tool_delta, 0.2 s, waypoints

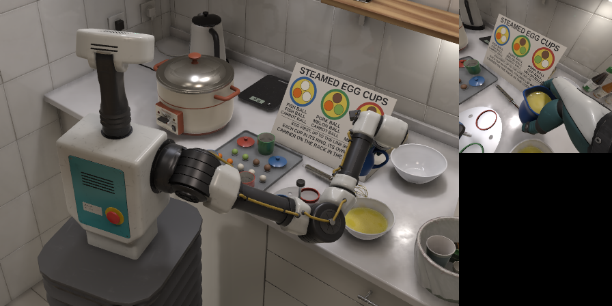R 386 1057 1435, -32 93 16, 41 -2 91, 64, tips 16 5 126, 22 82 126, 4 85 126, -13 80 122, -27 88 110. Base. Camera 1236, 0 59 81, 100 0 0

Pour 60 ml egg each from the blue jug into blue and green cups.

R510499497501499501486t501539494i499477496m500486498r501495500l499500500 B479591565
